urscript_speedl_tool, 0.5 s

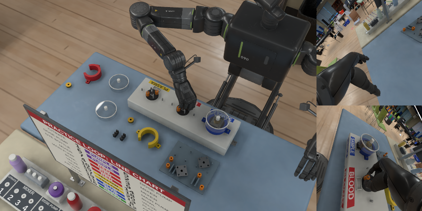R 130 1115 803, 0 100 0, 48 0 -87, 6, tips 15 32 124, 15 61 126, 7 43 68, -10 41 60, -21 40 54. L 517 1020 493, 0 100 0, 53 0 85, 96, tips 15 12 123, 21 -106 124, 4 -106 125, -13 -107 122, -28 -104 102. Base. Camera 1200, 0 81 59, 100 0 0

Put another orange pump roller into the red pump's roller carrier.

speedl(in_tool([-0.026, 0.024, -0.068, 0.00, 0.00, -0.09]), a=5) # right
rq_move(218) # right
set_thumb([0.000, -0.011, 0.000]) # right
set_index([-0.002, 0.013, 0.000]) # right
set_middle([0.000, 0.000, 0.004]) # right
set_ring([0.000, 0.000, 0.004]) # right
set_little([-0.001, 0.000, 0.006]) # right
speedl(in_tool([0.000, 0.001, 0.000, 0.00, 0.00, 0.00]), a=5) # left
rq_move(0) # left
set_thumb([0.000, 0.000, 0.000]) # left
set_index([0.000, 0.000, 0.000]) # left
set_middle([0.000, 0.000, 0.000]) # left
set_ring([0.000, 0.000, 0.000]) # left
set_little([0.000, 0.000, 0.000]) # left
set_base([0.000, 0.000, 0.000])
